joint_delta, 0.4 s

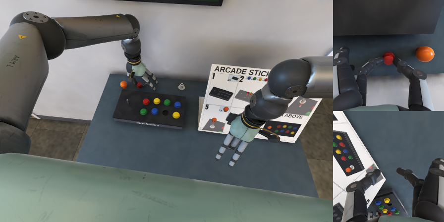R joints 102 47 -115 137 -72 -6 18, 357 -200 924, 0 1 -100, -94 35 0, 37, tips 0 -28 145, 23 98 133, 0 26 146, -23 98 133. L joints 86 22 -113 60 -67 9 34, 638 226 830, -1 1 -100, 10 99 1, 19, tips 0 19 144, 23 -90 139, 0 -17 146, -23 -89 139. Torso joints 765. Base. Head 8 60. Camera 122 9 1474, 49 7 -87, 14 -99 0

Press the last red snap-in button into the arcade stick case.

R500500500501500500501501t500500500i500503497m500500500r500504496 L529512499532484507515485t500488496i500510506m500519493r500510505 B500500500 E500499
